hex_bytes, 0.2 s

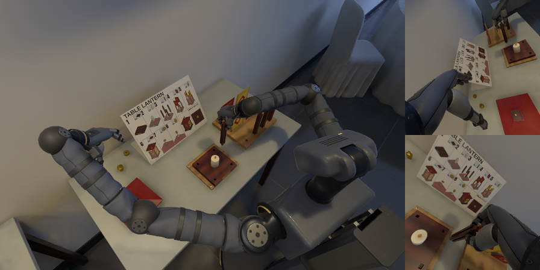R 98 784 653, 0 100 0, -70 0 71, 7, tips 15 31 124, 15 61 125, 6 45 63, -10 43 56, -22 42 51. L -327 649 423, 0 100 0, -39 0 -92, 96, tips 15 12 123, 21 -106 124, 4 -106 125, -13 -107 122, -28 -104 102. Base. Camera 1795, 0 79 61, 100 0 0

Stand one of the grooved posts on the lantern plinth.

A458797EF7EC81C81CFFF8078307E880D7D77EB800800800800800800800800800800800800800800800000800800800800800800800800800800800800800800800800800800
